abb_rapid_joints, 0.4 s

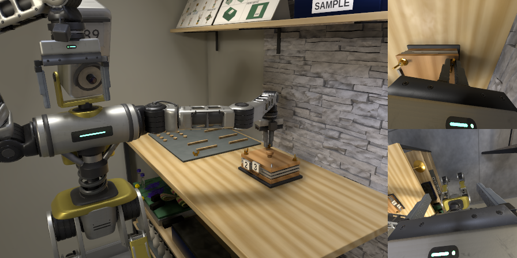R joints 157 13 -115 75 -27 105 -125, 337 -52 452, 0 0 -100, 0 -100 0, 110. L joints 86 61 90 63 -87 -92 43, 37 743 96, 0 0 -100, 23 97 0, 12. Torso joints 408. Base. Camera 1023 -130 571, -85 44 -29, 47 88 -4
T_ROB_R: MoveAbsJ [157.2,12.9,-115.3,74.7,-27.0,104.7,-125.0], vmax, fine, tool0;
T_ROB_R: g_MoveTo 110.0;
T_ROB_L: MoveAbsJ [86.5,60.8,89.7,62.5,-87.0,-92.3,43.4], vmax, fine, tool0;
T_ROB_L: g_MoveTo 12.0;
Set_torso [408.3];
Set_base [0.0,0.0,0.0];

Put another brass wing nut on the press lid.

T_ROB_L: MoveAbsJ [85.0,60.9,90.0,62.4,-86.0,-92.8,3.9], vmax, fine, tool0;
T_ROB_L: g_MoveTo 32.0;
Set_base [-0.1,0.0,0.0];
